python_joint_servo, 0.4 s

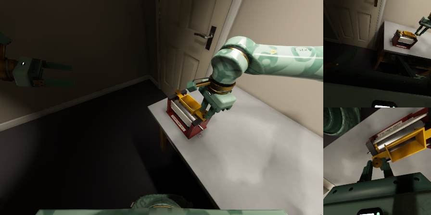R joints 113 44 -98 120 -115 105 -65, 431 -170 154, -1 -1 -100, 96 29 -1, 27. L joints 68 82 -52 96 -59 64 -79, 538 354 250, 47 -77 -44, -86 -52 0, 110. Torso joints 256. Base. Head 0 50. Camera 178 0 486, 64 0 -77, 0 -100 0
right.servo_j([1.970, 0.774, -1.711, 2.094, -2.013, 1.826, -1.138])
right.gripper.move(0.027)
left.servo_j([1.189, 1.434, -0.902, 1.683, -1.024, 1.124, -1.375])
left.gripper.move(0.110)
torso.move(0.256)
base.move(0.000, 0.000, 0.000)
head.move(0.001, 0.872)

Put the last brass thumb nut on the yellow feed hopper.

right.servo_j([1.948, 0.770, -1.719, 2.094, -2.028, 1.805, -1.124])
right.gripper.move(0.018)
left.servo_j([1.190, 1.431, -0.902, 1.679, -1.026, 1.126, -1.376])
head.move(0.001, 0.871)
